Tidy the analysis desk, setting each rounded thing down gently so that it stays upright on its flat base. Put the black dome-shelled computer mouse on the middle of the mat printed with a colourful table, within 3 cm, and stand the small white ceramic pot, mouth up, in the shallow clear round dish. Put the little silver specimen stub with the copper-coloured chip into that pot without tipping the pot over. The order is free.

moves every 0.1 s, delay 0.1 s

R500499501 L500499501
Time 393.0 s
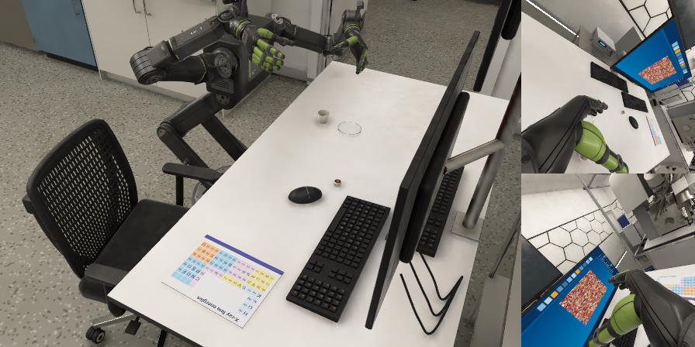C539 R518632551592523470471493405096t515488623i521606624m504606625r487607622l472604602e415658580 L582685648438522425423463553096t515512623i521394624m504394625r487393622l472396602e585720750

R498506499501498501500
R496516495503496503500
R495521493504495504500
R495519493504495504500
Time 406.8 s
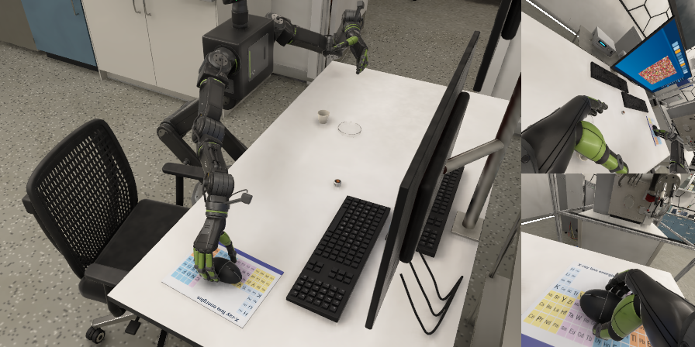C539 R476739450530590470441493419068t515504625i521587625m504587626r488586622l472583610e460706560 L582685648438522425423463552096t515512623i521394624m504394625r487393622l472396602e585720750

hold
R500494502l500502499
R500485502t500501500
R500476503500499500500
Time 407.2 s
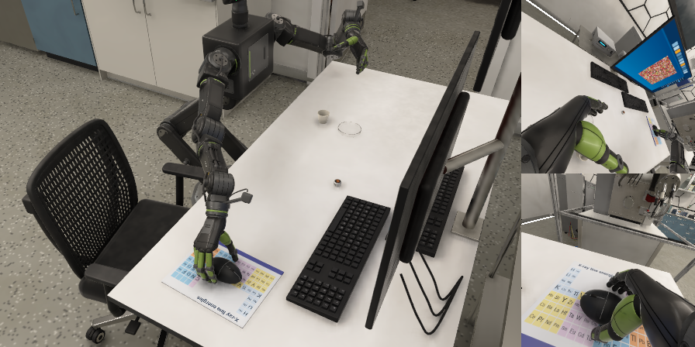C539 R476737450531590470442493419079t515500625i521593625m504593626r488594622l473593608e459706560 L582685648438522425423463552096t515512623i521394624m504394625r487393622l472396602e585720750

R503468506499495502500
R508467510498491504500
R514474516497487505500
R519482522497484506500
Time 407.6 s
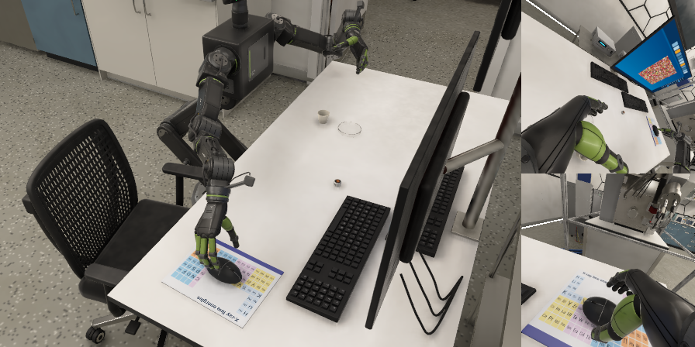C539 R479725454529591471452488413078t515500625i521593625m504593626r488594622l473592608e455706560 L582685648438522425423463552096t515512623i521394624m504394625r487393622l472396602e585720750

R521490526497483506500
R523495527497482506500
R524498527497482507500
R524499527497483507500
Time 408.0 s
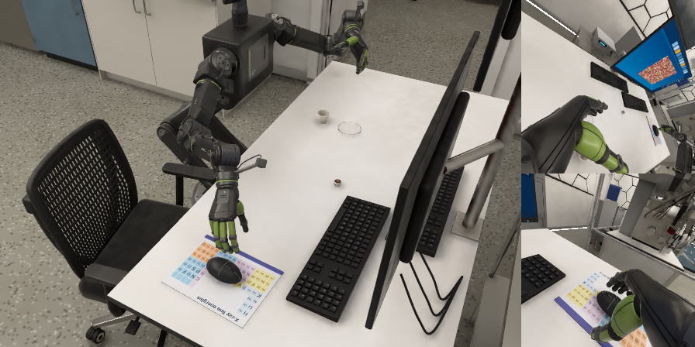C539 R488722464527592473474480405078t515500625i521593625m504593626r488594622l473592608e448711562 L582685648438522425423463552096t515512623i521394624m504394625r487393622l472396602e585720750

R523499527497483506500
R523499527497483506500e485501504
R523499527497483506500
R524498527497483506500
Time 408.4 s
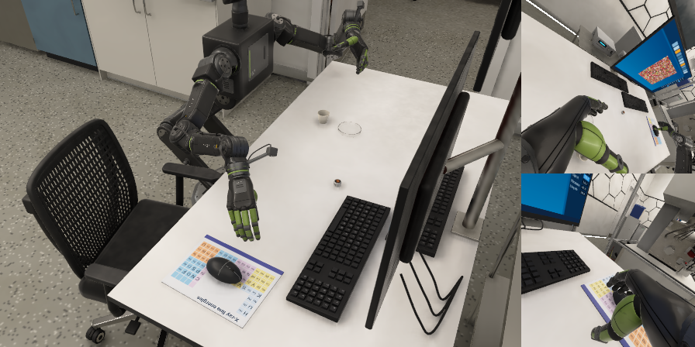C539 R499723475523594475501474403078t515500625i521593625m504593626r488594622l473592608e441713565 L582685648438522425423463552096t515512623i521394624m504394625r487393622l472396602e585720750

R524498527497483506500
R524498527497482506500
R523498527498483506500
R523498527498483507500
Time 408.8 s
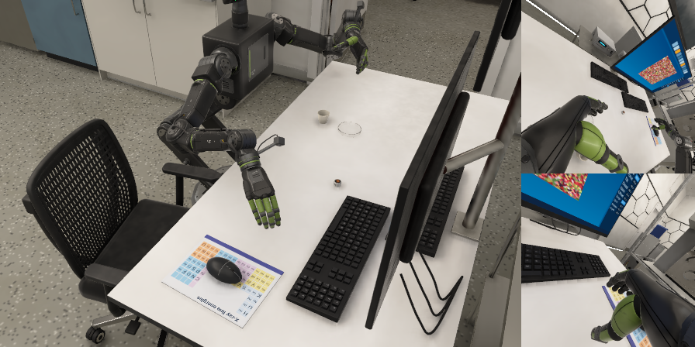C539 R511723487520595477531471409078t515500625i521593625m504593626r488594622l473592608e438713566 L582685648438522425423463552096t515512623i521394624m504394625r487393622l472396602e585720750

R524498527497483507500
R524498527496483506500
R524498527497483506500
R524498528497483506500
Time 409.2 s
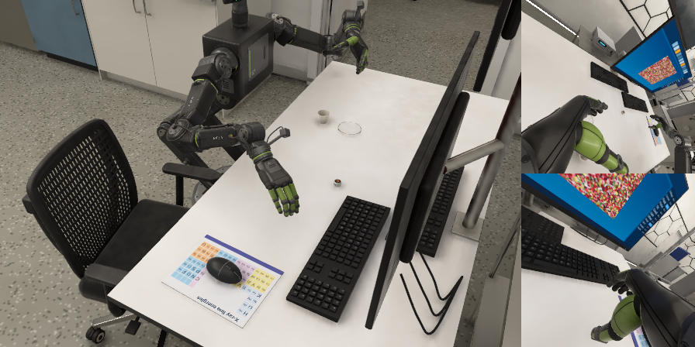C539 R520723497516596476553471420078t515500625i521593625m504593626r488594622l473592608e439713565 L582685648438522425423463552096t515512623i521394624m504394625r487393622l472396602e585720750

R524499528497483506500
R524499528497483506500
R524498527497483506500
R524498527497483507500
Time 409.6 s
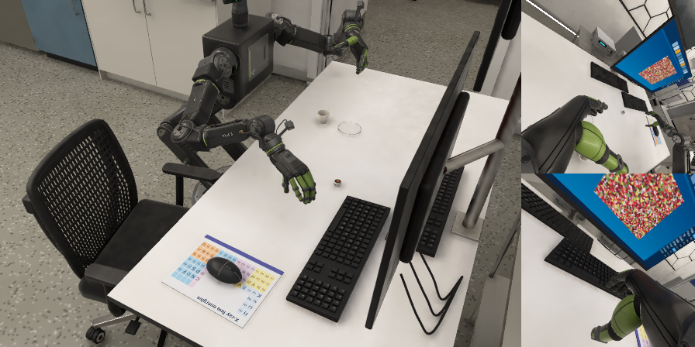C539 R532723510512596475576475440078t515500625i521593625m504593626r488594622l473592608e444713564 L582685648438522425423463552096t515512623i521394624m504394625r487393622l472396602e585720750

R524498528497483507500
R524498528497483506500
R524498528497483506500
R523498527496483506500
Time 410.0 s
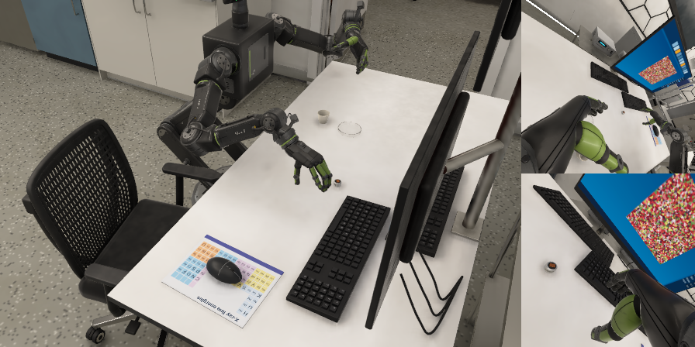C539 R542723521508596474591482462078t515500625i521593625m504593626r488594622l473592608e452715563 L582685648438522425423463552096t515512623i521394624m504394625r487393622l472396602e585720750

R523498528497483506500
R524499528497483507500
R524499527497483507500
R523501527497483506500
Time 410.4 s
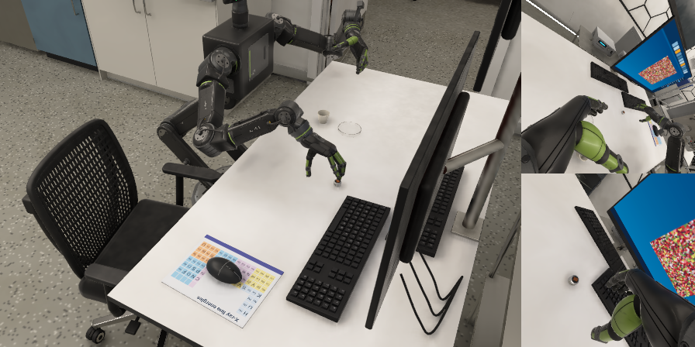C539 R551723530506595471598489484078t515500625i521593625m504593626r488594622l473592608e460715563 L582685648438522425423463552096t515512623i521394624m504394625r487393622l472396602e585720750

R523503528497483506500
R521507526497484506500
R518510522497488505500
R513510517498493503500
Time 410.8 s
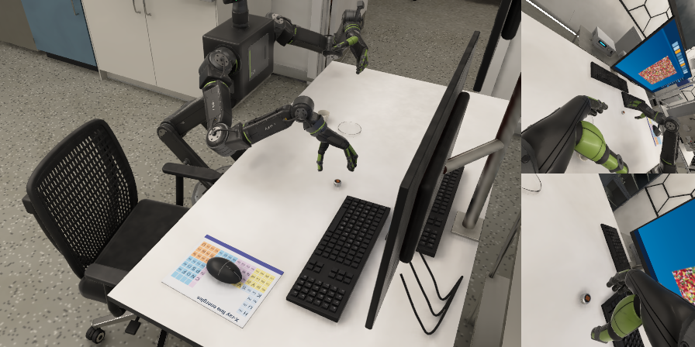C539 R562726542504594467600499510078t515500625i521593625m504593626r488594622l473592608e472716564 L582685648438522425423463552096t515512623i521394624m504394625r487393622l472396602e585720750

R507505509
hold
hold
hold
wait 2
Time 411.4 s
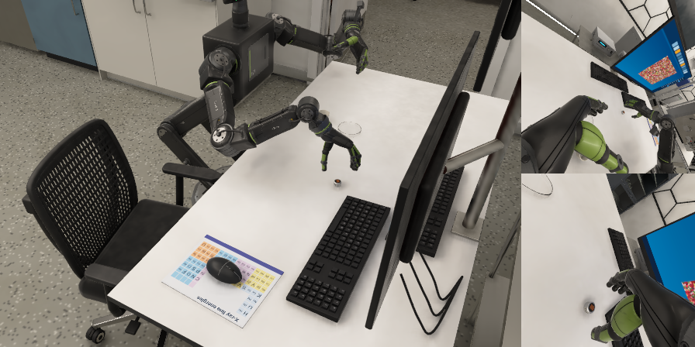C539 R564728544504594467599500512078t515500625i521593625m504593626r488594622l473592608e474717565 L582685648438522425423463552096t515512623i521394624m504394625r487393622l472396602e585720750

R499499500
hold
R499499501500499500500
R499499501
hold
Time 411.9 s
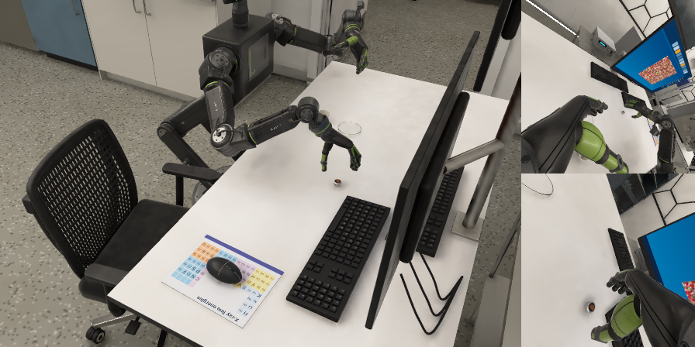C539 R564728544504594467599500513078t515500625i521593625m504593626r488594622l473592608e474717564 L582685648438522425423463552096t515512623i521394624m504394625r487393622l472396602e585720750

R499502500t500509500i500491500m500491500r500491500l499490501
R499509499t500511500i500488500m500488500r500488500l499487501
R499516498t500511500i500488500m500488500r500488500
R499522497t500510500i500490500r500490500l500497499
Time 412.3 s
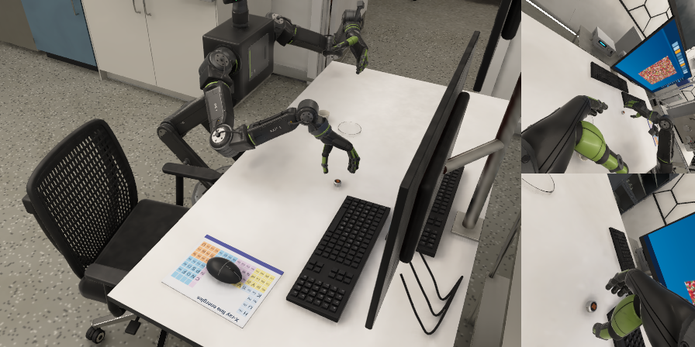C539 R564731543504594467599500513061t515508625i521584625m504584626r488585622l472581610e473717565 L582685648438522425423463552096t515512623i521394624m504394625r487393622l472396602e585720750

R499523498t500508500i500495500m500495500r500495500l500499500
R499520499t500503500i500496500m500496500r500496500
R499513500t500503500
R500506500t500503499i500497499m500498499
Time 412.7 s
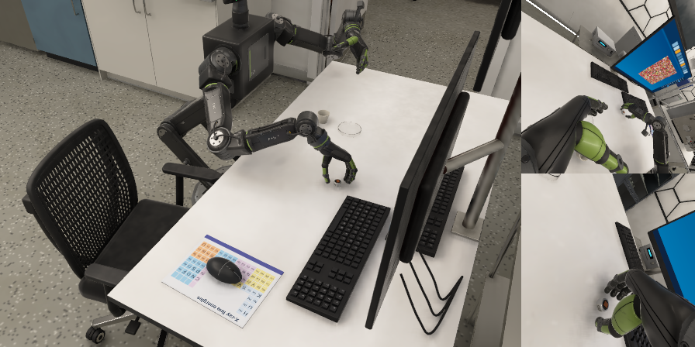C539 R564741542504594467599500513046t515516625i521577625m504577626r488577622l472579609e470721566 L582685648438522425423463552096t515512623i521394624m504394625r487393622l472396602e585720750

Rt500501500i500499500m500499500
Ri500501500
R499499501t500499500
Rt500509500i500492500m500491500r500490500l500491500
Rt500512500i500489500m500487500r500488500l500489500
Rt500512500i500488500m500487500r500488500l500489500
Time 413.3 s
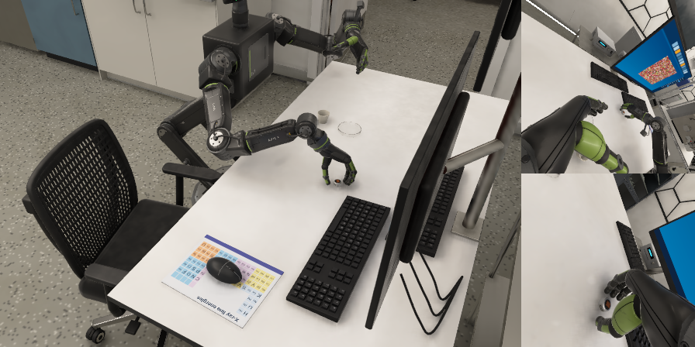C539 R564741542504594467599500513037t515521624i521573625m504572626r488572622l472574609e470722566 L582685648438522425423463552096t515512623i521394624m504394625r487393622l472396602e585720750

Rt500511500i500488500r500494500l500490500
Rt500504500i500495500m500494500r500495500l500494500
Rt500500499i500499500m500498500r500494500l500494500
Rt501504498i500498498m500497498l500496500
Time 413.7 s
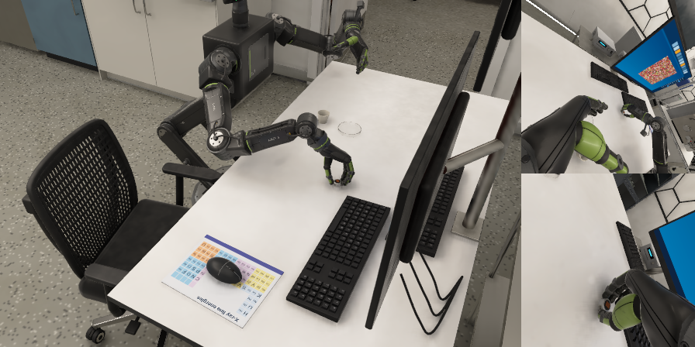C539 R564741542504594467599500513020t515529625i521564626m504564626r488563622l472563609e470722566 L582685648438522425423463552096t515512623i521394624m504394625r487393622l472396602e585720750

Rt501510497i500496498
Rt501513496i500494498m501497498
Rt501512497r500499500
R499496501m501496499
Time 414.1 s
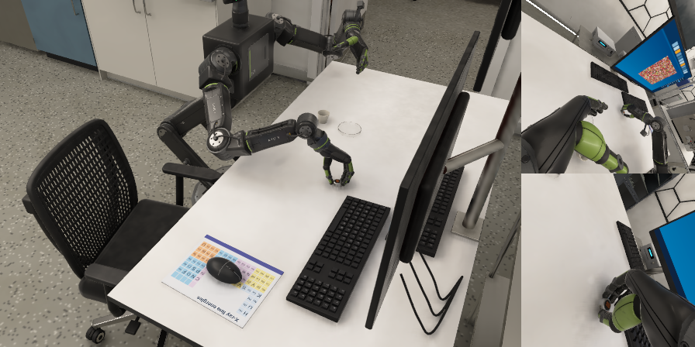C539 R564741542504594467599500513019t515530624i521564625m504563625r488558622l472559609e470722566 L582685648438522425423463552096t515512623i521394624m504394625r487393622l472396602e585720750

R499487502500499500500t501509498
R500477508500496500500
R499471522500491500500m500495498
R498474536500486499500
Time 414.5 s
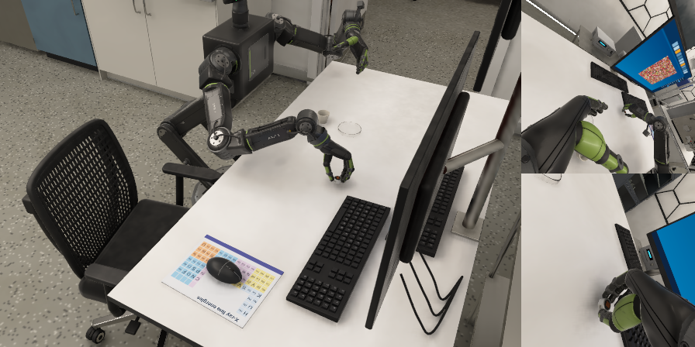C539 R564736543505594467599500515019t515530624i521563625m504563626r488557622l472559609e471720565 L582685648438522425423463552096t515512623i521394624m504394625r487393622l472396602e585720750

R496482547500483500500
R496490553500481500500
R497494555501481500500
R497495556501481500500
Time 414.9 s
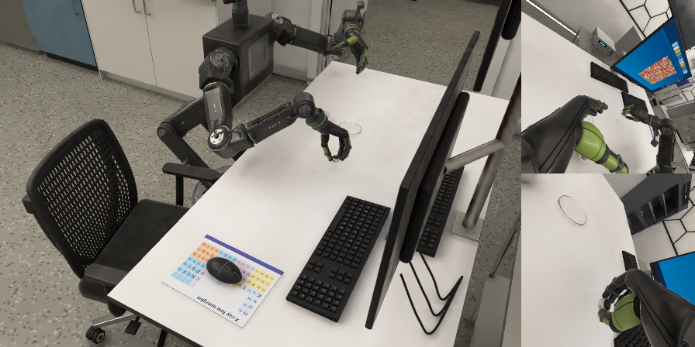C539 R563729565514594469591500542019t515530624i521563625m504563625r488557622l472559609e472720565 L582685648438522425423463553096t515512623i521394624m504394625r487393622l472396602e585720750

R497495556501481500500
R497496556500481500500
R497495555500481500500
R497495555501481500500
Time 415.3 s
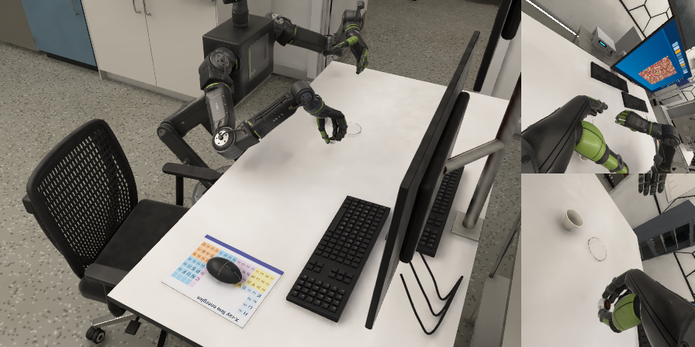C539 R563727586521594474578500563019t515530624i521563625m504563625r488557622l472559609e475721567 L582685648438522425423463552096t515512623i521394624m504394625r487393622l472396602e585720750

R497495556501482500500
R497495556500482501500
R497495555500481500500
R497496553501481500500
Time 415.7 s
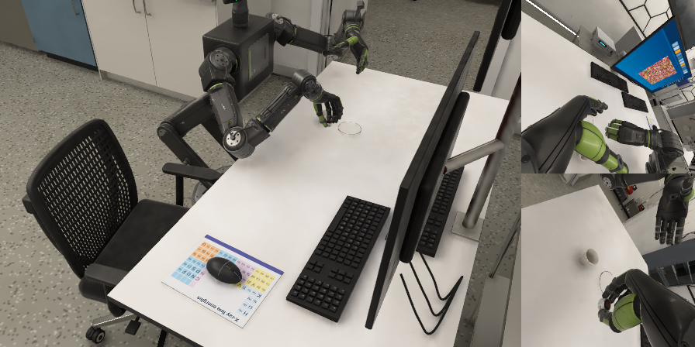C539 R563726610527594480558501581019t515530624i521563625m504563625r488557622l472559609e485723570 L582685648438522425423463553096t515512623i521394624m504394625r487393622l472396602e585720750

R497497550501483500500
R497499545501486500500
R497504533500491500500
R498506520500496500500
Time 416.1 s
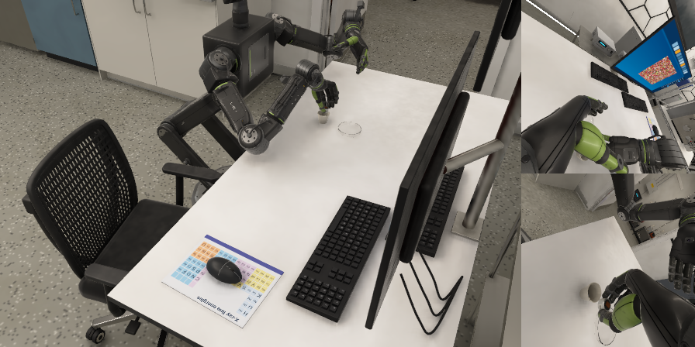C539 R562725633531594488534500594019t515530624i521563625m504563625r488557622l472559609e498724577 L582685648438522425423463553096t515512623i521394624m504394625r487393622l472396602e585720750

R498504509
hold
hold
hold
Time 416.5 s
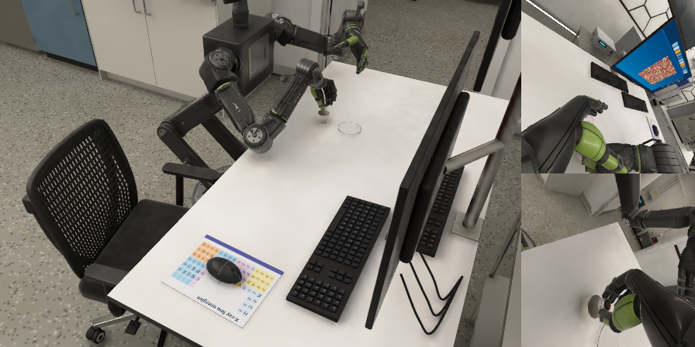C539 R562727637531594489532501595019t515530624i521563625m504563625r488557622l472559609e499725578 L582685648438522425423463553096t515512623i521394624m504394625r487393622l472396602e585720750

hold
R499503498
R498507497
R498507498
R498506499
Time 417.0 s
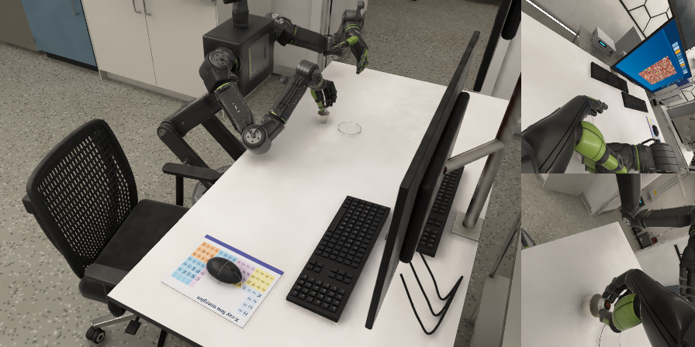C539 R562729636531594489533500595019t515530624i521563625m504563625r488557622l472559609e497726578 L582685648438522425423463553096t515512623i521394624m504394625r487393622l472396602e585720750

hold
R499501500
hold
R499499500
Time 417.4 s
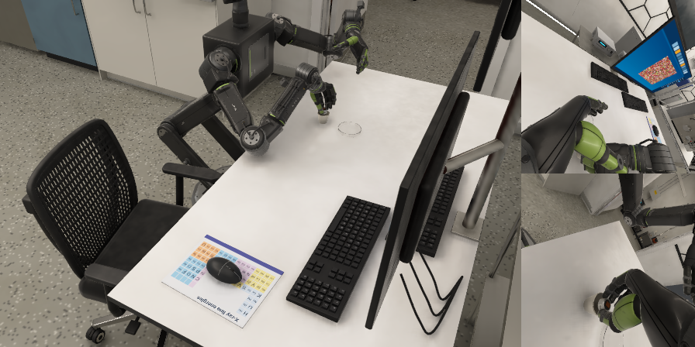C539 R562731636531594489533500595019t515530624i521563625m504563625r488557622l472559609e496727578 L582685648438522425423463553096t515512623i521394624m504394625r487393622l472396602e585720750

Rt500508498i500496499m500497499
Rt500503500i500499500m500499500
Rt500499500i500501500m500501500r500501500l500501500
Rt500497500i500503500m500503500r500504500l500504500
Rt500495500i500505500m500505500r500506500l500506500
Rt500483499i500517500m500518499r500518500l499519500
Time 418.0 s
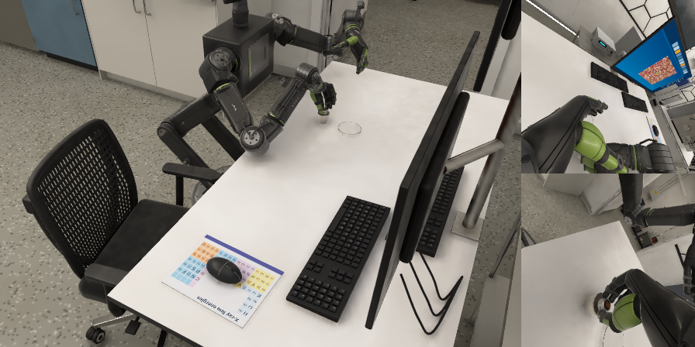C539 R562731636531594489533500595023t515528624i522565625m504565626r488560622l472562609e496727578 L582685648438522425423463553096t515512623i521394624m504394625r487393622l472396602e585720750

Rt500480500i500520500m500516500r500523500l500522501
Rm500515500l499519500
Rm500509500r500512500l502510499
Rr500507500l501506499
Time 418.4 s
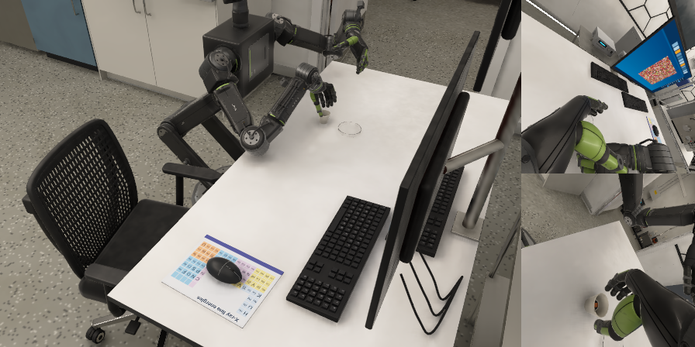C539 R562730636531594489533500595058t515510624i522584625m504582626r488581622l472583610e496727578 L582685648438522425423463553096t515512623i521394624m504394625r487393622l472396602e585720750

hold
hold
hold
hold
R500506500
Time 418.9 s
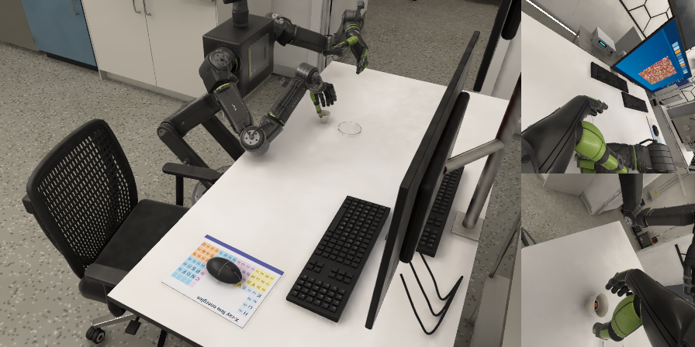C539 R562730636531594489533500595065t515507624i522586625m504587625r488587622l473589609e496727578 L582685648438522425423463553096t515512623i521394624m504394625r487393622l472396602e585720750

R500512499
R500514499
R499512499
R499508500
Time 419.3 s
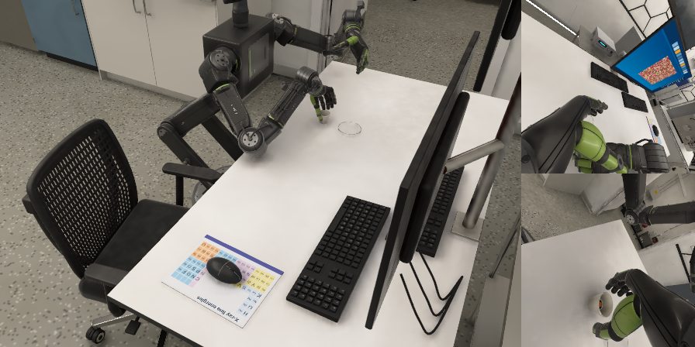C539 R562735636531594489533500595065t515507624i522586625m504587625r488587622l473589609e494729578 L582685648438522425423463553096t515512623i521394624m504394625r487393622l472396602e585720750

hold
hold
hold
Rt500513500i499487500m500488500r500489500l500489500
hold
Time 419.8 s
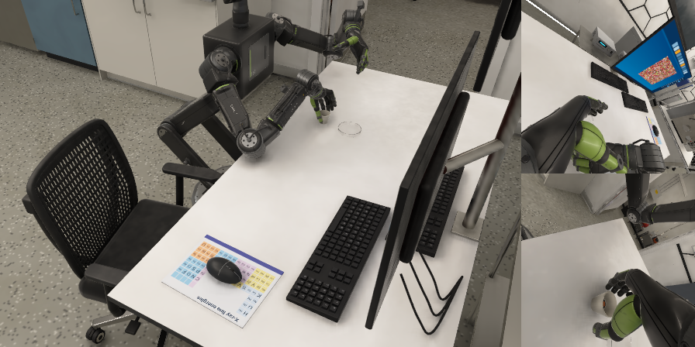C539 R562737636531594489532501595061t515508624i521584625m504585626r488586622l473587610e493730578 L582685648438522425423463553096t515512623i521394624m504394625r487393622l472396602e585720750

Rt500512500i500488500m500488500r500488500l500490500
Rt500510500i500495500m500489500r500488499l500490499
Rt500508500i500495500m500495500r500494500l500496500
Rt500497500i500495500m500499500r500494500l500496500
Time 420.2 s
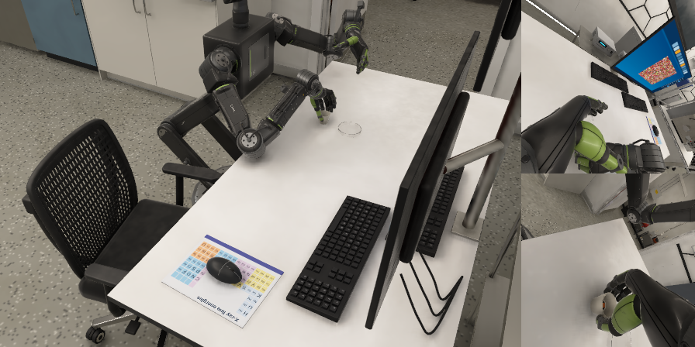C539 R562737636531594489533501595038t515520625i521573625m504573626r488571622l473574609e493730578 L582685648438522425423463553096t515512623i521394624m504394625r487393622l472396602e585720750

Rt500501499i500498500m500499499r500497500l500496500
Rt500507498i500497499m500497498
Rt501510498i500499499
Rt500507499m500498499
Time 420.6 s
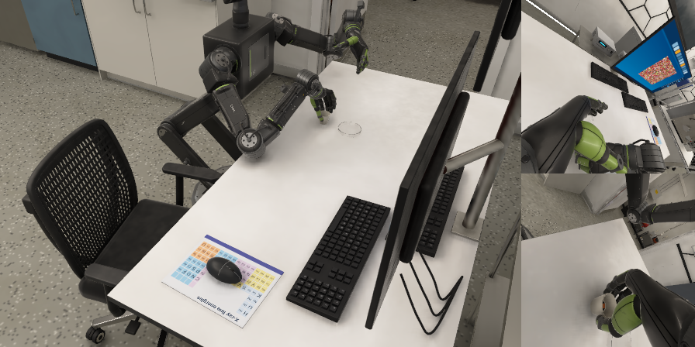C539 R562737636531594489533501595037t515520624i521571625m504572625r488567622l473569609e493730578 L582685648438522425423463553096t515512623i521394624m504394625r487393622l472396602e585720750

R498495500i500497499
R499487499m500497500
R506480495500501500500t500507499m500496499r500499500l500499500
R516478490500502500500
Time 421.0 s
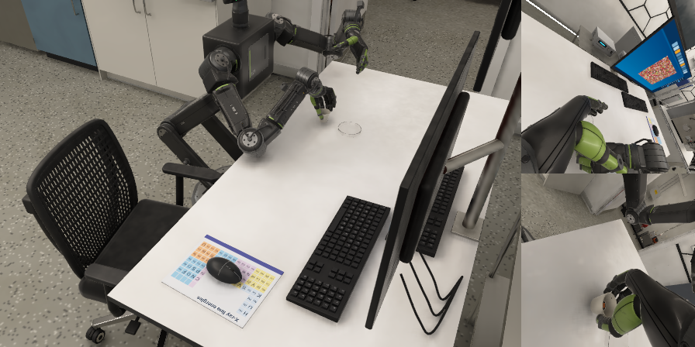C539 R562733635531594489533500595037t515521624i521571625m504572625r488567622l473569609e494729578 L582685648438522425423463553096t515512623i521394624m504394625r487393622l472396602e585720750

R526482483500504500500
R534490477500505500500
R536497475500505500500t500508499i499496500r500499500
R534503477500504499500
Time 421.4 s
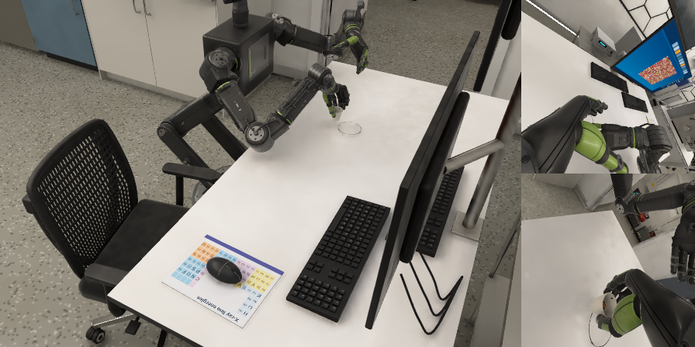C539 R577728626529595487539500592036t515521624i521571625m503572625r488566622l473568609e502722579 L582685648438522425423463552096t515512623i521394624m504394625r487393622l472396602e585720750

R526508482500503499500t500510499i500495500m501496500
R515513489500502499500t500511498i500494499m501495499
R506512495
Rt500512498i499493499m500493499r500498500l500498500
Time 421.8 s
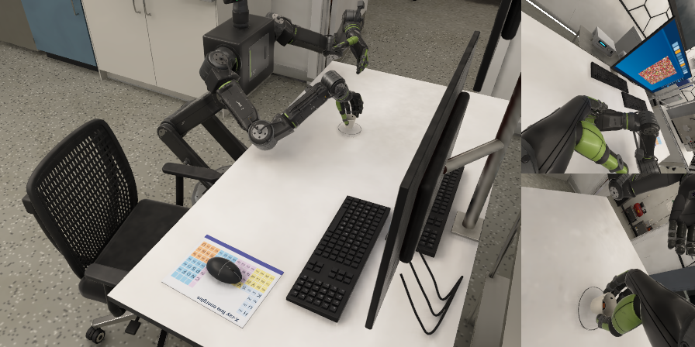C539 R584732620529595487542500591036t515521624i521571626m504572626r488566622l473568609e503722580 L582685648438522425423463553096t515512623i521394624m504394625r487393622l472396602e585720750

hold
hold
R499500500
R499502500
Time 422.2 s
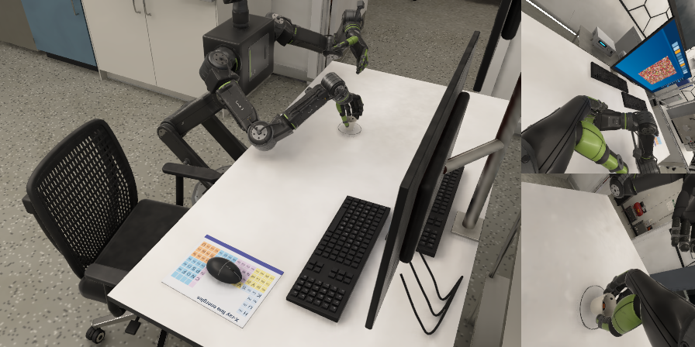C539 R585733620530594486542500591035t515521624i521570626m504571626r488565622l473566609e503723580 L582685648438522425423463553096t515512623i521394624m504394625r487393622l472396602e585720750

R499503500
R499504500
R499504500
R499503500
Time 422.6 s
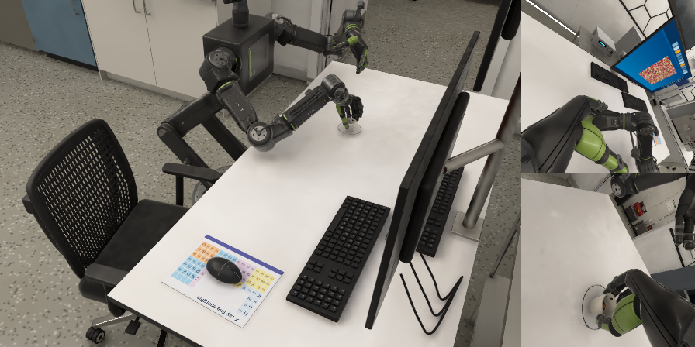C539 R585735620530594486542500591035t515521624i521570626m504571626r488565622l473566609e502724580 L582685648438522425423463553096t515512623i521394624m504394625r487393622l472396602e585720750

R499503500
R499504500
R499498500
hold
